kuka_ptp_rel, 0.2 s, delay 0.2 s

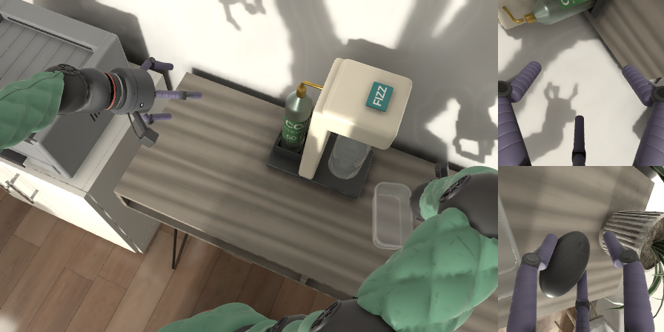R joints 66 -10 61 91 65 -24 38, 170 -645 111, -6 -53 -85, 9 -85 52, 65. L joints -19 29 25 83 49 33 -2, 567 -164 327, 15 -76 -64, -29 58 -76, 101. Torso joints 264. Camera 45 -112 1069, 39 -15 -91, -36 -93 0

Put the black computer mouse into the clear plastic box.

R: PTP_REL {A1 -1.02, A2 8.13, A3 -14.28, A4 5.68, A5 21.83, A6 1.08, A7 -18.89}
R: GRIP(48.0)
